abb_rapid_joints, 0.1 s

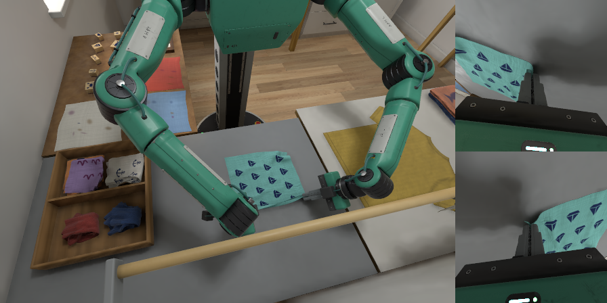R joints 82 27 -109 67 -66 69 -57, 656 -162 30, -25 25 -94, -97 0 26, 2. L joints 71 24 -91 65 -67 66 -55, 653 61 28, -23 -51 -83, 96 0 -27, 2. Torso joints 652. Base. Camera 826 -283 719, -50 15 -85, 24 97 3
T_ROB_R: MoveAbsJ [82.0,27.5,-108.8,66.6,-65.7,69.4,-56.5], vmax, fine, tool0;
T_ROB_R: g_MoveTo 2.1;
T_ROB_L: MoveAbsJ [70.7,24.0,-91.4,65.0,-67.4,66.4,-54.7], vmax, fine, tool0;
T_ROB_L: g_MoveTo 1.9;
Set_torso [651.9];
Set_base [0.0,0.0,0.0];

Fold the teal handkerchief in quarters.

T_ROB_R: MoveAbsJ [81.9,26.9,-108.9,65.5,-65.8,69.7,-56.9], vmax, fine, tool0;
T_ROB_R: g_MoveTo 4.2;
T_ROB_L: MoveAbsJ [70.6,23.7,-91.4,64.3,-67.5,66.4,-55.0], vmax, fine, tool0;
T_ROB_L: g_MoveTo 2.5;
